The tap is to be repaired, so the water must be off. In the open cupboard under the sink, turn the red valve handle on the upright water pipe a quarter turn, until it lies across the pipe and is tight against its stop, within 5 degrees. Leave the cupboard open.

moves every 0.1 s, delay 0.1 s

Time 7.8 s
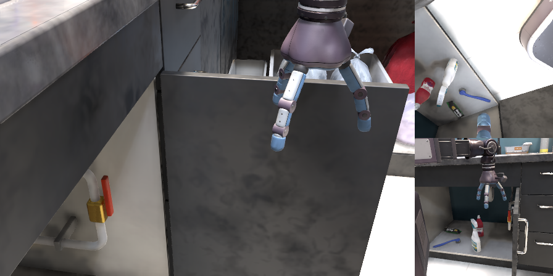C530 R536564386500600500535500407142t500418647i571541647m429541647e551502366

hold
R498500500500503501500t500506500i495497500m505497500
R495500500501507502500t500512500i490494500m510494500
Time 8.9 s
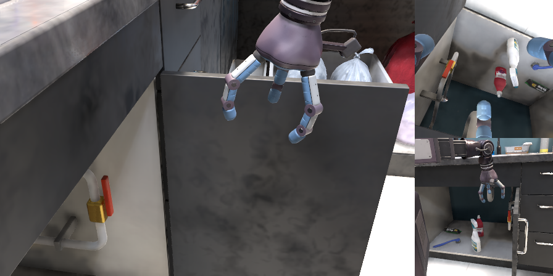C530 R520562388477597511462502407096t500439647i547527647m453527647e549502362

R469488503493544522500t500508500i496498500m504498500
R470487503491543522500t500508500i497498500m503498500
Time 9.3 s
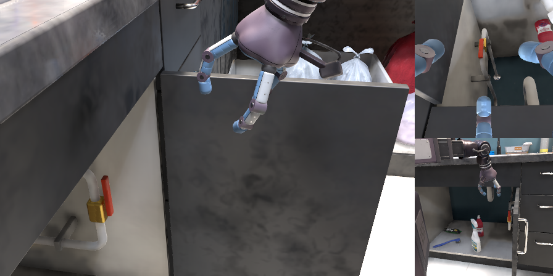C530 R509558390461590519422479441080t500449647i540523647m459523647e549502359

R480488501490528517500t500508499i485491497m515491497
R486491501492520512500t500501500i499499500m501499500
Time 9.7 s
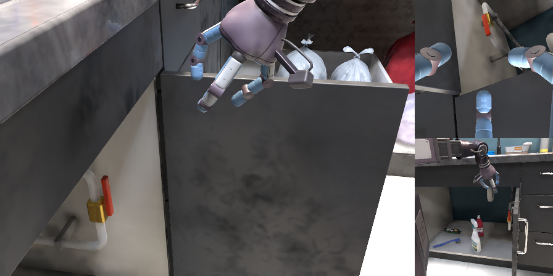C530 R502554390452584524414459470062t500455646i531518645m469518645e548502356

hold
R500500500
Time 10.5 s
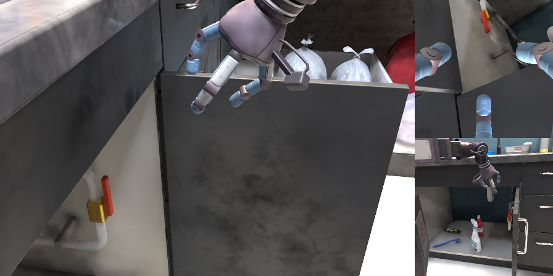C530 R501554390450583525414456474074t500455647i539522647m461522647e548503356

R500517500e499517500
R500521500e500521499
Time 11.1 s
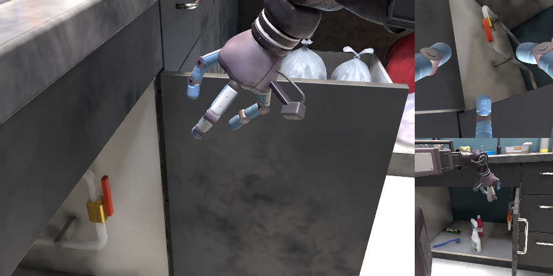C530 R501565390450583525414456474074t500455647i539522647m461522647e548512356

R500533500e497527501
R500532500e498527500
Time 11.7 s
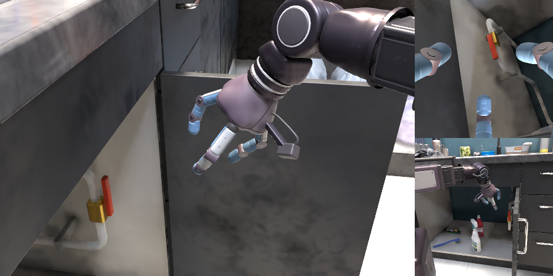C530 R501580390451584524413457475074t500455647i539522647m461522647e547528356

R500531500e499527500
R500531500e499527500
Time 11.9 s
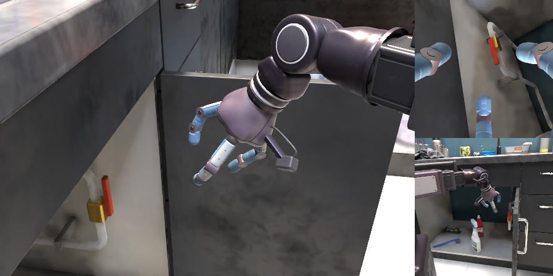C530 R501584390451584524413457475074t500455647i539522647m461522647e547533356

R500532500e499527500
R500532500e499527500
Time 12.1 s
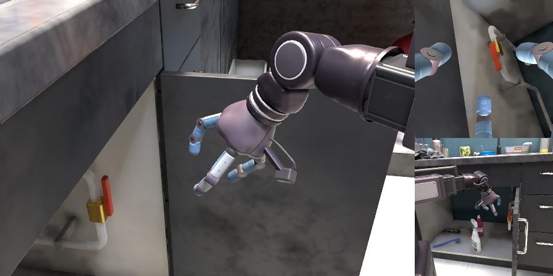C530 R501590390451584524413457475074t500455647i539522647m461522647e547538356

R500532500e499527500
R500532500e499527500
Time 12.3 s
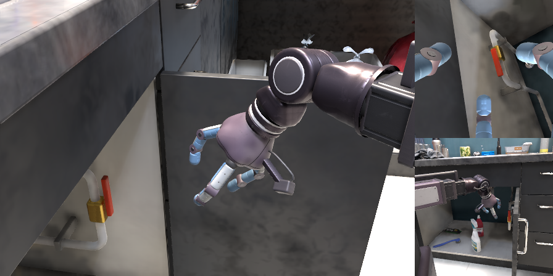C530 R501595390451584524413457475074t500455647i539522647m461522647e547543356

R500531500e500527499
R500531500e500527500
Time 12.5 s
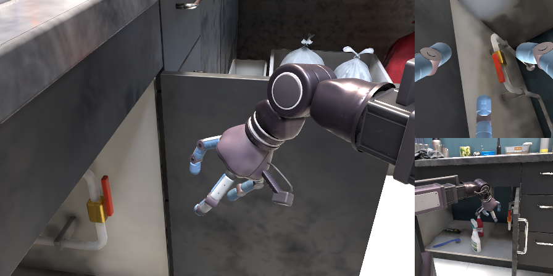C530 R501599390451584524413457475074t500455647i539522647m461522647e547548356

R500531500e500527500
R500531500e499527500
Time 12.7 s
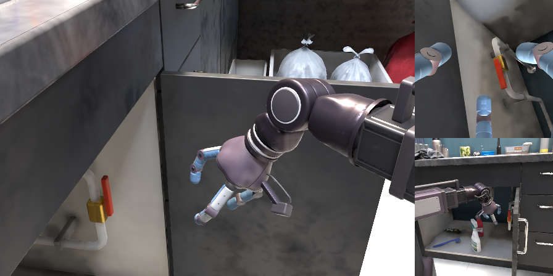C530 R501605390451584524413457475074t500455647i539522647m461522647e547553356

R500531500e499527500
R500532500e499527500
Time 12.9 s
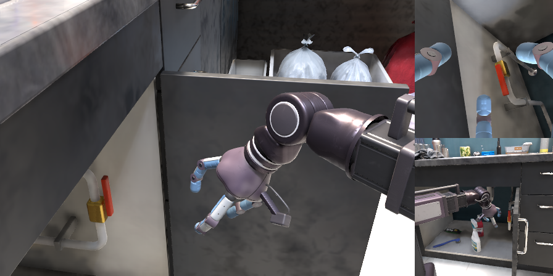C530 R501609390451584524413457475074t500455647i539522647m461522647e547558356

R500532500e499527500
R500532500e499527500
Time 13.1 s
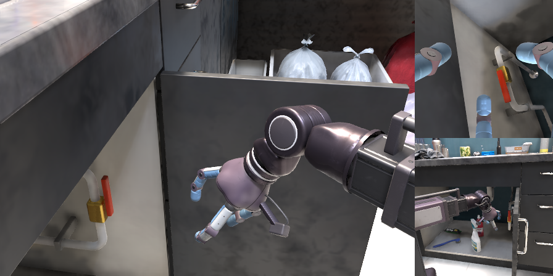C530 R501615390451584524413457475074t500455647i539522647m461522647e547563356

R500531500e500527500
R500531500e500527499
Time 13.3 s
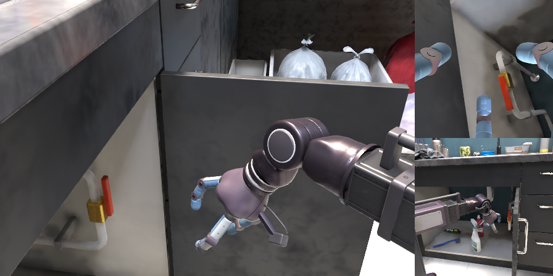C530 R501620390451584524413457475074t500455647i539522647m461522647e547568356

R500531500e499527500
R500532500e499527500
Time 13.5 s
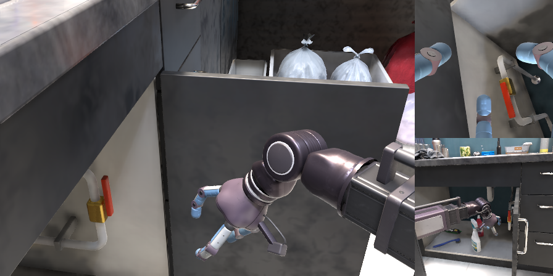C530 R501624390451584524413457475074t500455647i539522647m461522647e547573356

R500532500e499527500
R500531500e499527500
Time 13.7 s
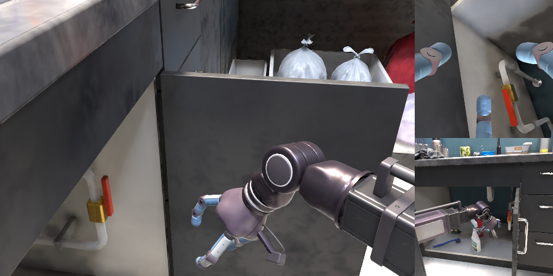C530 R501630390451584524413457475074t500455647i539522647m461522647e547578356

R500530500e500527499
R500528500e501527499
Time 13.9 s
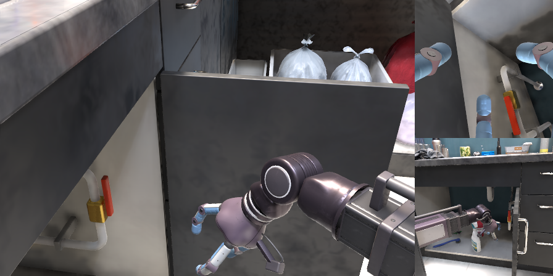C530 R501635390451584524413457475074t500455647i539522647m461522647e547583356

R500525500e503527498
R500520500e502521498
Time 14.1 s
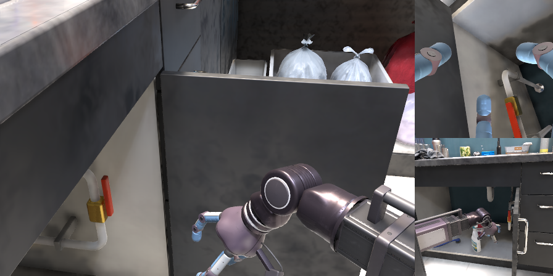C530 R501640390451583524414456474074t500455647i539522647m461522647e547588356

R500514500e501515499
R500508500e500508499
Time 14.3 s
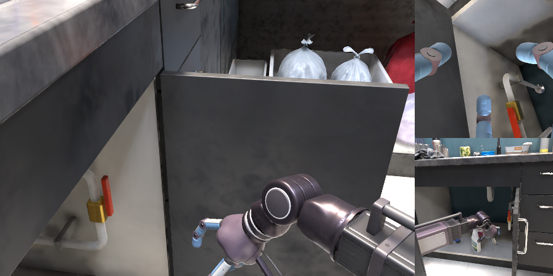C530 R501644390450583525414456474074t500455647i539522647m461522647e548592356

hold
hold
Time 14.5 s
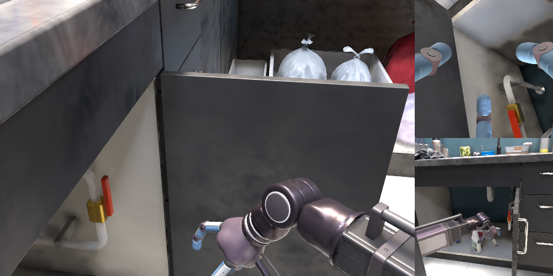C530 R501645390450583525414456474074t500455647i539522647m461522647e548594356

hold
R495497502501500502500
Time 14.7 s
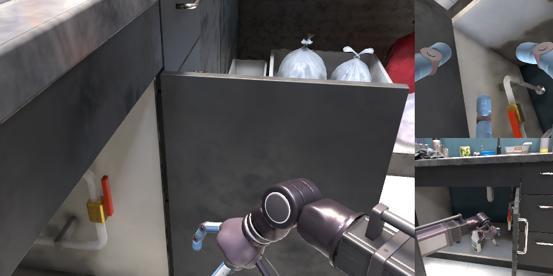C530 R501645390450583525414456474074t500455647i539522647m461522647e548594356

R489494506502500504500
R479488511504501508500
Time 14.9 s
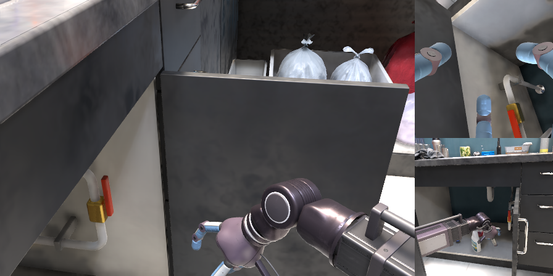C530 R500645391449582525415455474074t500455647i539522647m461522647e548594356

R471483516506501512500
R464477520508502515500
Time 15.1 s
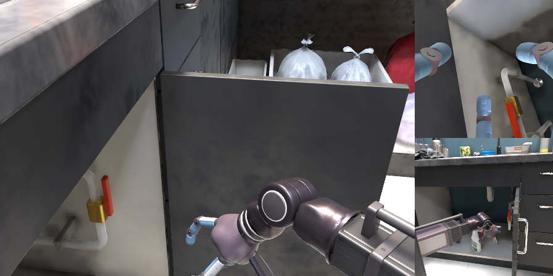C530 R496643393445579528417451473074t500455647i539522647m461522647e547594356

R461473523509502517500
R459470524509502518500
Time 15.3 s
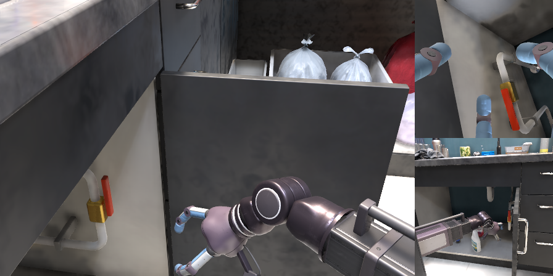C530 R490638397438572532421445471074t500455647i539522647m461522647e544594358

R459468524509502517500
R459468524509503517500
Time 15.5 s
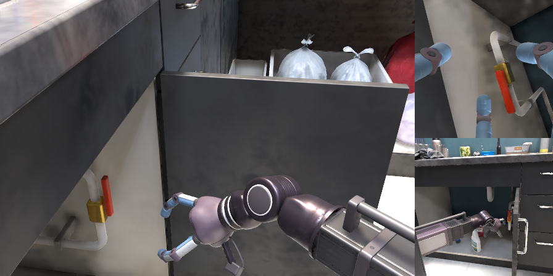C530 R484634400433565535426440470074t500455647i539522647m461522647e542594359

R459468524509503516500
R459469523509503515500
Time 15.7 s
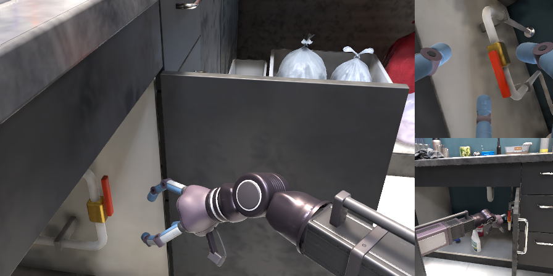C530 R475627406426554541433433467074t500455647i539522647m461522647e538594361

R459470522509502514500
R460473521508502512500
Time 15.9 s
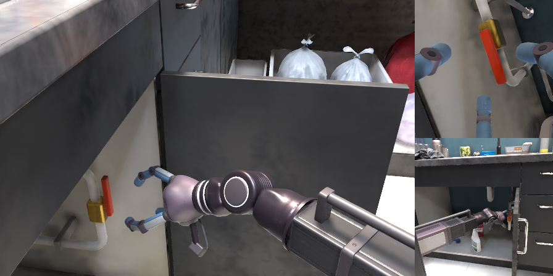C530 R467622410423544545439429464074t500455647i539522647m461522647e533594363

R461476519506502511500
R463480516505501509500
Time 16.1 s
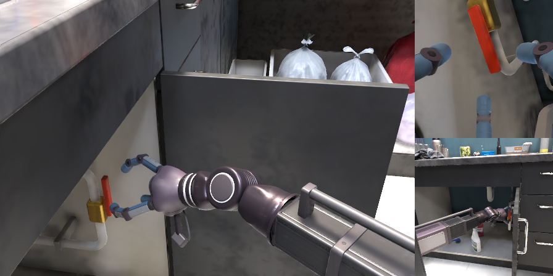C530 R460617414420537548443427461074t500455647i539522647m461522647e528594366

R465483513504501508500
R470487511504501505500
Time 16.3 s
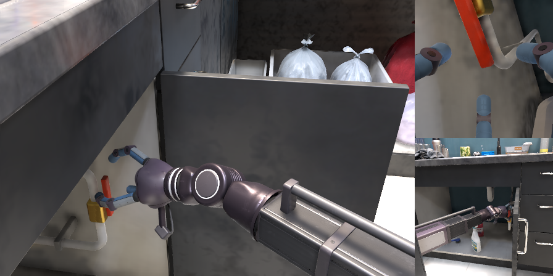C530 R453613417419531549447425460074t500455647i539522647m461522647e522594368

R475491508502501504500
R482495505502500502500
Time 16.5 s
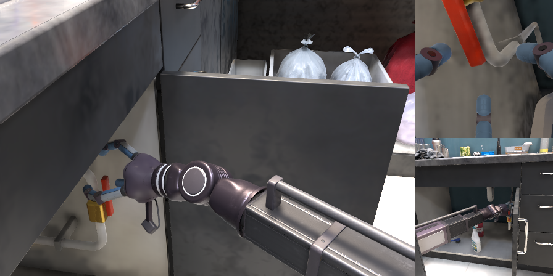C530 R448611419418527551449425459074t500455647i539522647m461522647e517594370

R488497503
R494498502
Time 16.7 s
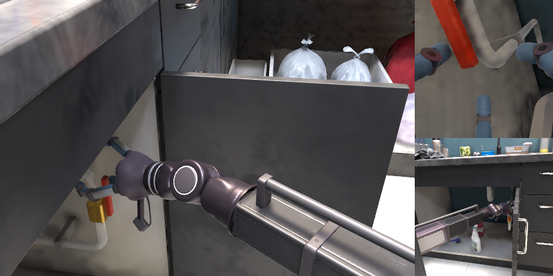C530 R445610420418526551450424458074t500455647i539522647m461522647e514594371

hold
hold
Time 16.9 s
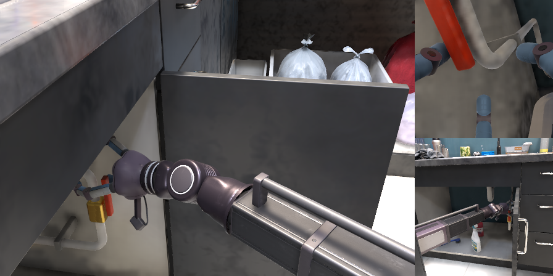C530 R444610420418525551450424458074t500455647i539522647m461522647e513594371

hold
R500500499
